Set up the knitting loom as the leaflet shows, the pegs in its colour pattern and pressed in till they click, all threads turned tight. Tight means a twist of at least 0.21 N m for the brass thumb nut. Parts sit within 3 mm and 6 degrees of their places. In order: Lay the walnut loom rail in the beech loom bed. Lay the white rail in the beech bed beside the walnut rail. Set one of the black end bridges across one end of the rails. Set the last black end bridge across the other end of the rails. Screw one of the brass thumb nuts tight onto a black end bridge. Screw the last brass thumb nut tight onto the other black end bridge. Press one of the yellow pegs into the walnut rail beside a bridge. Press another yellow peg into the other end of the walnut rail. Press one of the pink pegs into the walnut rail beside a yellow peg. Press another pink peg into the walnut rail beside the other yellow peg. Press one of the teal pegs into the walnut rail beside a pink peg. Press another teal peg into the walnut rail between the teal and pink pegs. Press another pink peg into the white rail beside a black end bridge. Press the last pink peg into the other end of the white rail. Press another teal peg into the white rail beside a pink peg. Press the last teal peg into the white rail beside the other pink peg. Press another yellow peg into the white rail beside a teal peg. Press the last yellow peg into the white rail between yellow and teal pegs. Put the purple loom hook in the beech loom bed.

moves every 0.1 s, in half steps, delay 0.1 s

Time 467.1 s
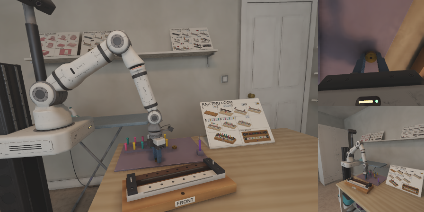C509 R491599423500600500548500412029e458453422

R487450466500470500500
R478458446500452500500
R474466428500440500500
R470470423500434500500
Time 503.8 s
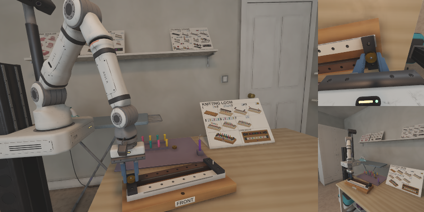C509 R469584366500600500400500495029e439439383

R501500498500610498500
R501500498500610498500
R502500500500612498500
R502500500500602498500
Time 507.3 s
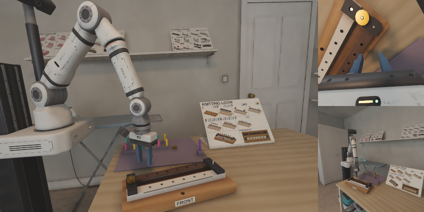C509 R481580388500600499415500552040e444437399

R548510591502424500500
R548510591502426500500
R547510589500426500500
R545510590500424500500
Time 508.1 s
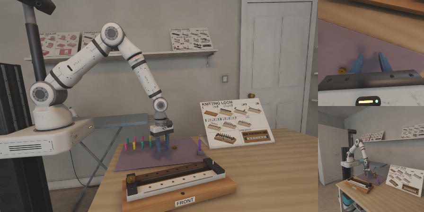C509 R500585426500600500415500447040e453445424

R547510589502424500500
R545512588502426500500
R544514584500428500500
R540518579500434500500
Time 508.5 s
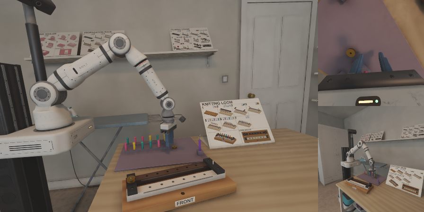C509 R510587444500600500455500411040e457453435

R529526557500452500500
R517532533501470498500
R508524515
hold
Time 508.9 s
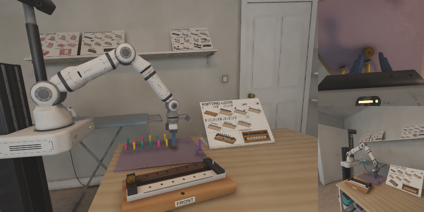C509 R517593457500600500490500400040e459461442

R500500500500500500500
hold
hold
R500510500
R498522499
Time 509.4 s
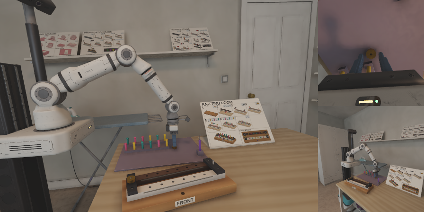C509 R517594457500600500492500400040e460463443

R498528499
R500522500
R500514500
hold
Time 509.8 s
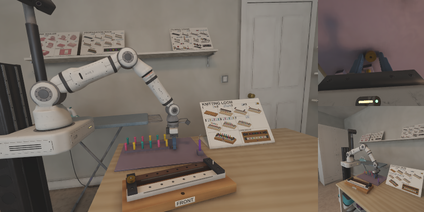C509 R517599457500600500492500400040e461466443

hold
R500498500500500500460
hold
hold
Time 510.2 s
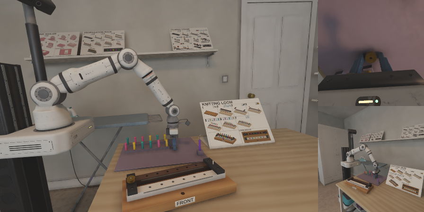C509 R517599457500600500492500400038e462467443

hold
hold
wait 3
R502478493500492500500
R506456482500482500500
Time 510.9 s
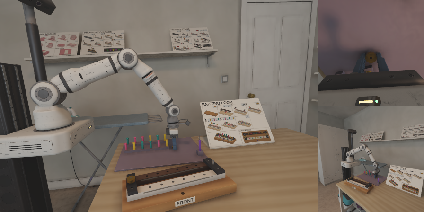C509 R517599457500600500492500400029e462467443

R515446463500462500500
R522454447500444500500
R529466437500434500500
R529474435498430500500
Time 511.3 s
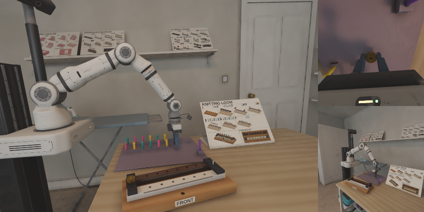C509 R520590450500600500518500402029e460461438

R529480433498428500500
R530480433500428500500
R530482431500428500500
R530482433498428499500
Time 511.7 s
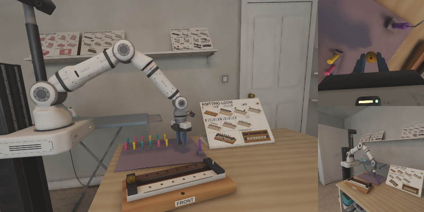C509 R526585436500600501564501423029e461460429

R529484433498428499500
R529482433498428500500
R530482433500428500500
R530482433500428500500
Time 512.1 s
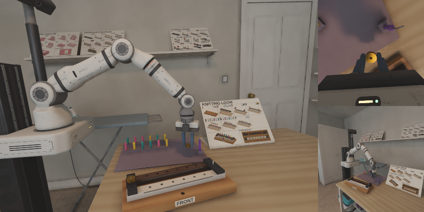C509 R532582422500600500594500465029e462461421

R529482433500428500500
R529482433498428500500
R529482433498428500500
R529484433500428500500
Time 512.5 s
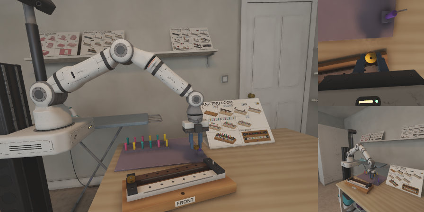C509 R539578408499600500599500517029e464465413

R530482433500428500500
R529482435500430498500
R526490440500434498500
R524498447500440500500
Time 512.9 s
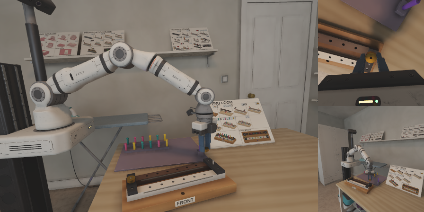C509 R545575394499600500577500563029e465470406

R518512458500456500500
R512520474500474500500
R503516489498488500500
hold
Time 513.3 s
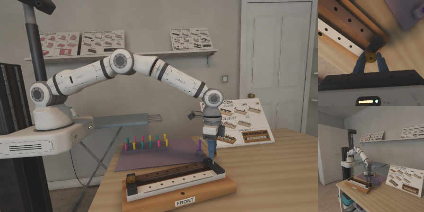C509 R549577385500600500553500585029e467478401

hold
hold
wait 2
R500502502
R500504502
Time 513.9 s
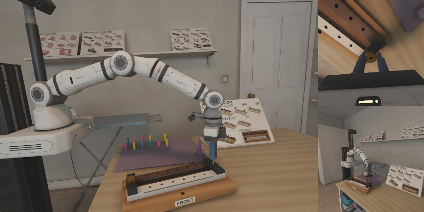C509 R549578385499600500551501586029e467478401

R500508502
R500510502
R500512502
R500512500
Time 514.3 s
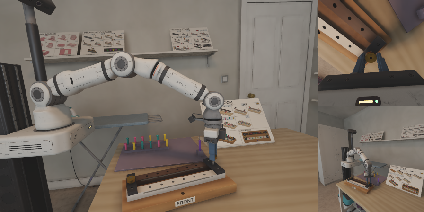C509 R549579385499600500551501586029e467480402

hold
R500506500
hold
R500498500501500498500
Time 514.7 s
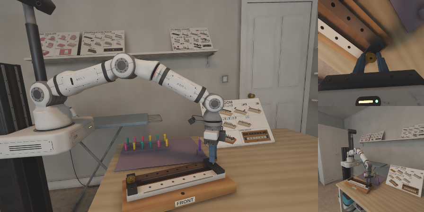C509 R549581385499600500551501586029e467481402

hold
hold
R500500500
R500504500
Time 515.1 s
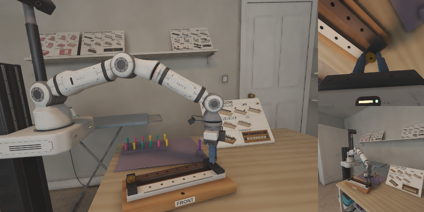C509 R549581385500600500551500586029e467480401

R500510500
R500512502
R500510502
hold
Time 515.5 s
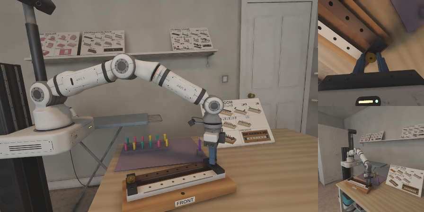C509 R549583385500600500551500586029e467481401

hold
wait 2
R502502501500522500500
R502502501500550500500
R502502501500578498500
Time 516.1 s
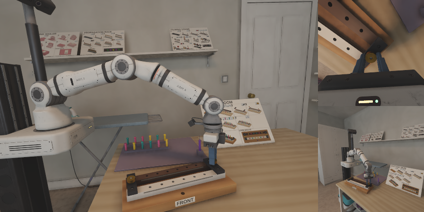C509 R549583385499600500556500583029e468482401

R502502501500600498500
R502502501500610500500
R502502501502612500500
R502502501501612498500
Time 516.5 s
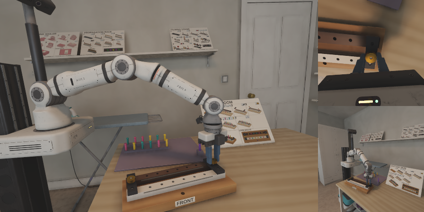C509 R549583385499600500595501532029e468482401

R502502501500612498500
R504502501500612498500
R504502501501612498500
R504502499501612498500
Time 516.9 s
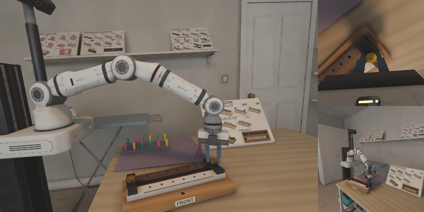C509 R549583385499600500589501454029e468483401

R504502499500612498500
R504502499500614498500
R504502499500614498500
R504502499500612498500
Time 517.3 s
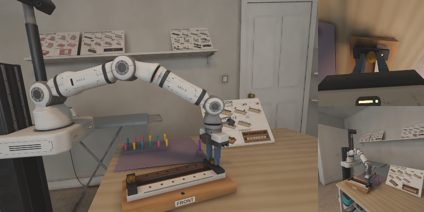C509 R549583385499600500528501404029e468483401

R502502500500612498500
R502502500500612498500
R502502500500612498500
R502502500500612498500
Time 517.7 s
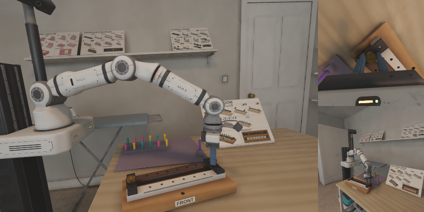C509 R549583385499600501451500413029e468483401

R502502500500612498500
R502502500500612498500
R502502500500614498500
R502502500500614498500
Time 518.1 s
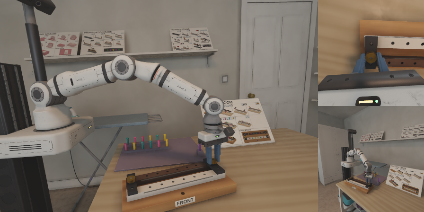C509 R549583385500600500403500475029e468482401

R502502500500612498500
R502502500500612498500
R502502500500612498500
R502502500500612498500
